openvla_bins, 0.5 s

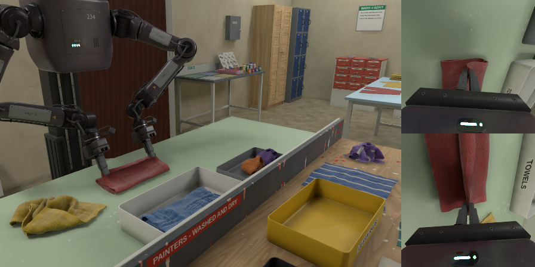R -363 147 1163, 36 93 -1, 68 -27 -68, 5. L -213 95 1329, 37 93 0, 69 -27 -68, 5. Base. Camera 562, 0 -95 -31

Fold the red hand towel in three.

116 141 143 113 133 110 13 117 141 144 114 134 110 11 128 128 128
